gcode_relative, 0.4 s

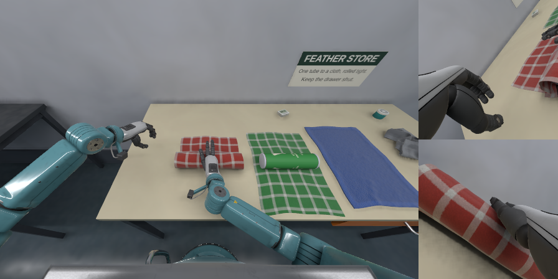R 483 6 810, 53 11 -84, 85 -6 53, 29, tips 56 104 74, 27 143 97, 4 153 102. L 525 254 927, 24 -11 -97, -88 41 -26, 34, tips 15 -22 124, 21 -72 125, 4 -71 125. Base. Head 0 49. Camera 142 0 1372, 66 0 -75, 0 -100 0

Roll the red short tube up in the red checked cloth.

T1 G91 G1 X14.2 Y-0.1 Z0.2 A0.0 B0.0 C0.0 S29.4
T1 M100 (thumb) 0.6 -0.4 0.9
T2 G91 G1 X0.0 Y0.0 Z0.0 A0.0 B0.0 C0.0 S34.2
